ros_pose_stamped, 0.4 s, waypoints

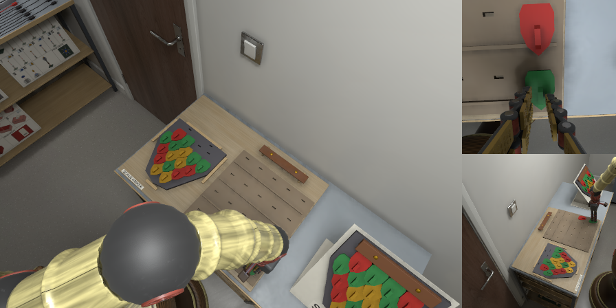R 418 -230 67, -12 0 -99, 0 -100 0, 20. Base. Camera 284 -223 1042, 36 29 -89, 65 -76 2
pose: {position: {x: 0.4181, y: -0.2303, z: 0.0668}, orientation: {x: 0.998, y: 0.001, z: -0.062, w: 0.001}}
gripper: {position: 0.0200}
base: {forward: 0.0000, left: 0.0000, turn_left: 0.000}

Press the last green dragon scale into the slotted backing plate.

pose: {position: {x: 0.4203, y: -0.2323, z: 0.0576}, orientation: {x: 0.998, y: -0.003, z: -0.063, w: 0.000}}
base: {forward: 0.0000, left: 0.0001, turn_left: 0.000}
